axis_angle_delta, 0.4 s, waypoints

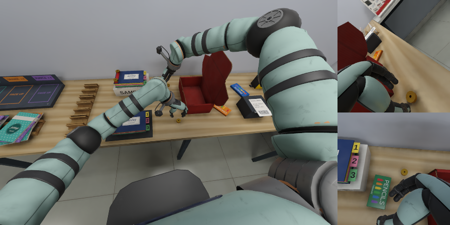R 618 -122 124, -22 63 -75, 66 -47 -59, 40, tips 13 13 105, 18 65 106, 4 65 106. L 423 -159 70, -1 1 -100, 12 99 0, 40, tips 13 -13 105, 18 -65 105, 3 -65 105. Base. Camera 142 -22 543, 54 -17 -83, -25 -97 4

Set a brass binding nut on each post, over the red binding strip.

right position: 3.2 -2.0 0.0; rotation: -0.63 -0.48 0.61 17.8; gripper: 4.0; thumb: 0.0 0.0 0.0; index: 0.0 0.0 0.0; middle: 0.0 0.0 0.0
left position: -0.1 -1.3 -2.0; rotation: -0.26 -0.36 -0.90 1.1; gripper: 3.9; thumb: 0.0 0.0 0.0; index: 0.0 0.0 0.0; middle: 0.0 0.0 0.0
base: 0.0 0.0 0.0
